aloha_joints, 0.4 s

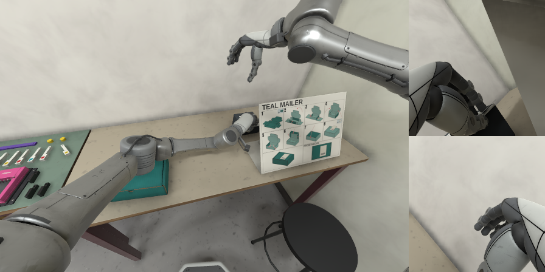R joints 78 70 -51 120 70 -58 43, 670 -155 1240, 27 18 -95, 80 51 33, 84, tips 10 1 134, 24 101 135, 7 101 136, -11 102 131. L joints 69 8 -85 59 -48 -26 128, 718 -283 943, 53 -53 -67, -48 46 -75, 4, tips 17 -42 134, 24 -62 135, 6 -61 136, -11 -57 132. Torso joints 721. Base. Camera 139 -6 1425, 73 -3 -69, -5 -100 0
[1.198, 0.145, -1.484, 1.030, -0.843, -0.456, 2.228, 0.04, 0.017, -0.042, 0.134, 0.024, -0.062, 0.135, 0.006, -0.061, 0.136, -0.011, -0.057, 0.132, 1.364, 1.217, -0.895, 2.088, 1.216, -1.019, 0.754, 0.81, 0.010, 0.001, 0.134, 0.024, 0.101, 0.135, 0.007, 0.101, 0.136, -0.011, 0.102, 0.131, 0.721, 0.000, 0.000, 0.000]

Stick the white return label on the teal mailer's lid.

[1.254, 0.207, -1.534, 1.158, -0.695, -0.518, 2.146, 0.00, 0.017, -0.055, 0.129, 0.023, -0.053, 0.132, 0.006, -0.056, 0.134, -0.011, -0.056, 0.132, 1.366, 1.216, -0.895, 2.090, 1.215, -1.021, 0.756, 0.81, 0.011, 0.002, 0.134, 0.024, 0.101, 0.135, 0.007, 0.100, 0.136, -0.011, 0.102, 0.131, 0.721, 0.000, 0.000, 0.000]
